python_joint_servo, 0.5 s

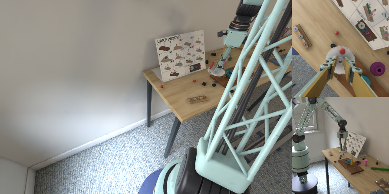R joints 53 29 103 1 49 -94, 466 -584 138, 0 2 -100, 64 -77 -1, 27. Torso joints 29. Base. Camera 51 173 608, 61 -31 -73, -46 -89 0
arm.servo_j([0.934, 0.502, 1.797, 0.013, 0.854, -1.639])
arm.gripper.move(0.027)
torso.move(0.029)
base.move(0.000, 0.000, 0.000)

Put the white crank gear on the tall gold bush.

arm.servo_j([1.008, 0.584, 1.652, 0.001, 0.906, -2.378])
arm.gripper.move(0.016)
